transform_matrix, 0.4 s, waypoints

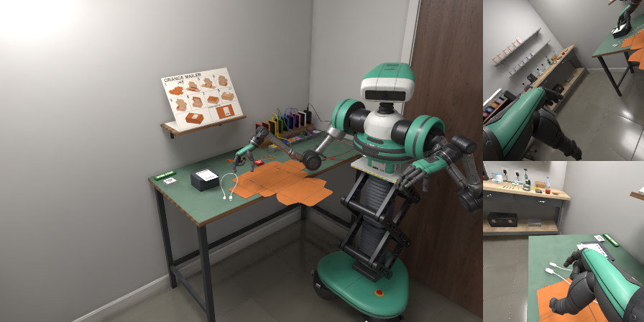R 580 -411 985, 25 34 -91, 83 -56 2, 47, tips 15 4 123, 15 89 124, 6 44 74, -10 40 66, -22 40 60. L 370 341 1129, 24 -13 -96, -84 46 -27, 96, tips 15 12 123, 21 -106 124, 4 -106 125, -13 -107 122, -28 -104 102. Base. Camera 1500 873 1763, -53 -74 -42, -80 59 -4
right matrix: 0.495 0.831 0.253 0.580 0.759 -0.556 0.338 -0.411 0.422 0.025 -0.906 0.985; gripper: 0.047; thumb: 0.015 0.004 0.123; index: 0.015 0.089 0.124; middle: 0.006 0.044 0.074; ring: -0.010 0.040 0.066; little: -0.022 0.040 0.060
left matrix: -0.480 -0.845 0.237 0.370 -0.877 0.461 -0.132 0.341 0.003 -0.272 -0.962 1.129; gripper: 0.096; thumb: 0.015 0.012 0.123; index: 0.021 -0.106 0.124; middle: 0.004 -0.106 0.125; ring: -0.013 -0.107 0.122; little: -0.028 -0.104 0.102
base: 0.000 0.000 0.000

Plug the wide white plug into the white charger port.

right matrix: 0.558 0.790 0.255 0.642 0.721 -0.613 0.324 -0.432 0.412 0.003 -0.911 0.939; thumb: 0.015 0.004 0.124; middle: 0.006 0.043 0.074
left matrix: -0.480 -0.845 0.237 0.370 -0.877 0.462 -0.133 0.341 0.003 -0.271 -0.963 1.129
